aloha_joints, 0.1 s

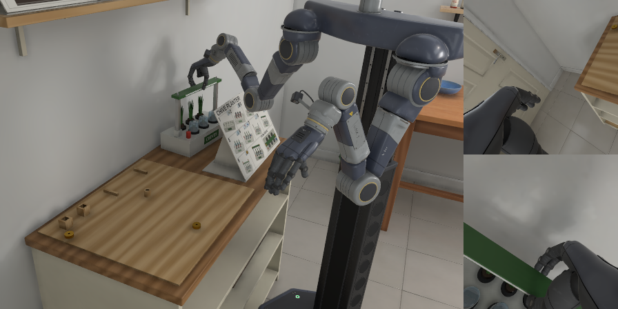R joints 93 42 2 76 19 -84 -24, 119 -755 262, 6 -3 -100, 40 -91 5, 38, tips 15 19 125, 24 72 125, 6 72 125, -10 42 56, -22 42 51. L joints -13 26 1 126 -8 -115 5, 429 146 325, 0 0 -100, -100 0 0, 96, tips 15 12 123, 21 -106 124, 4 -106 125, -13 -107 122, -28 -104 102. Torso joints 776. Base. Camera 1089 778 835, -54 -71 -45, -81 59 5
[-0.219, 0.456, 0.022, 2.192, -0.140, -2.008, 0.095, 1.00, 0.015, 0.012, 0.123, 0.021, -0.106, 0.124, 0.004, -0.106, 0.125, -0.013, -0.107, 0.122, -0.028, -0.104, 0.102, 1.628, 0.741, 0.028, 1.333, 0.323, -1.463, -0.418, 0.40, 0.015, 0.019, 0.125, 0.024, 0.072, 0.125, 0.006, 0.072, 0.125, -0.010, 0.042, 0.056, -0.022, 0.042, 0.051, 0.776, 0.000, 0.000, 0.000]

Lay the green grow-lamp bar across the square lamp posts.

[-0.219, 0.456, 0.022, 2.192, -0.140, -2.008, 0.095, 1.00, 0.015, 0.012, 0.123, 0.021, -0.106, 0.124, 0.004, -0.106, 0.125, -0.013, -0.107, 0.122, -0.028, -0.104, 0.102, 1.627, 0.760, 0.029, 1.346, 0.321, -1.494, -0.407, 0.45, 0.015, 0.017, 0.125, 0.024, 0.076, 0.125, 0.006, 0.076, 0.125, -0.011, 0.042, 0.056, -0.022, 0.042, 0.050, 0.776, 0.000, 0.000, 0.000]
